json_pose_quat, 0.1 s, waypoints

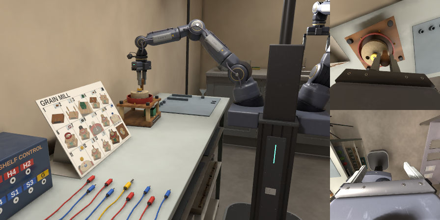R 402 -189 400, 0 0 -100, 0 -100 0, 110. L -67 725 214, -1 0 -100, 94 -35 0, 24. Base. Camera -1453 73 474, 90 33 -27, 35 -94 0
{"right": {"position": [0.402, -0.189, 0.400], "rotation": [0.000, 1.000, -0.001, -0.001], "gripper": 0.110}, "left": {"position": [-0.067, 0.725, 0.214], "rotation": [0.001, -0.822, -0.569, 0.003], "gripper": 0.024}, "base": [0.000, 0.000, 0.000]}

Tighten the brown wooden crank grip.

{"right": {"position": [0.403, -0.189, 0.399], "rotation": [0.000, 1.000, -0.001, 0.000]}, "left": {"rotation": [0.000, -0.966, -0.257, 0.000], "gripper": 0.014}}
